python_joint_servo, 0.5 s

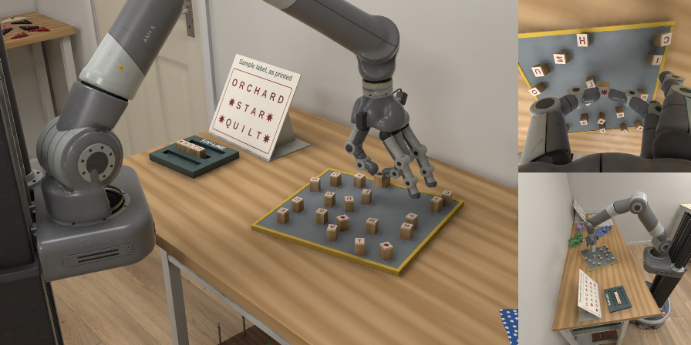R joints -23 34 -27 94 -2 63 34, 647 16 82, 3 -5 -100, 50 -86 6, 12, tips 0 -19 158, 30 99 174, 0 16 160, -30 99 174. Torso joints 679. Base. Camera 45 -1201 748, 24 87 -44, 95 -30 -5
arm.servo_j([-0.399, 0.596, -0.472, 1.641, -0.039, 1.105, 0.599])
arm.gripper.move(0.012)
arm.move_thumb(0.000, -0.019, 0.158)
arm.move_index(0.030, 0.099, 0.174)
arm.move_middle(0.000, 0.016, 0.160)
arm.move_ring(-0.030, 0.099, 0.174)
torso.move(0.679)
base.move(0.000, 0.000, 0.000)

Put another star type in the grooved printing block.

arm.servo_j([-0.604, 0.391, -0.377, 1.924, -0.139, 0.926, 0.517])
arm.gripper.move(0.000)
arm.move_thumb(0.000, -0.015, 0.155)
arm.move_index(0.030, 0.094, 0.177)
arm.move_middle(0.000, 0.008, 0.156)
arm.move_ring(-0.030, 0.094, 0.177)
